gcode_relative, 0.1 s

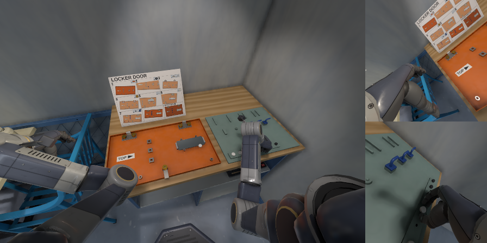R 430 -468 31, 0 0 -100, 6 -100 0, 26, tips 15 26 124, 23 67 126, 6 67 125, -10 40 66, -21 39 60. L 448 351 223, 0 0 -100, -100 0 0, 96, tips 15 12 123, 21 -106 124, 4 -106 125, -13 -107 122, -28 -104 102. Base. Camera 111 -15 667, 67 -13 -73, -19 -98 0

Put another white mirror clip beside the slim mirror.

T1 G91 G1 X0.0 Y0.0 Z0.0 A0.0 B0.0 C0.0 S25.8
